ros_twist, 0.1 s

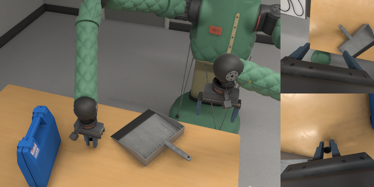R 900 -448 24, 0 -1 -100, 0 -100 1, 23. L 801 12 237, 0 0 -100, 0 -100 0, 110. Camera 1532 -46 955, -71 -22 -67, -29 96 0

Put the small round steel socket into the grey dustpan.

right_twist: {linear: {x: -0.009, y: 0.023, z: 0.100}, angular: {x: 0.00, y: 0.00, z: 0.00}}
right_gripper: {position: 0.000}
left_twist: {linear: {x: 0.000, y: 0.000, z: 0.000}, angular: {x: 0.00, y: 0.00, z: 0.00}}
left_gripper: {position: 0.110}
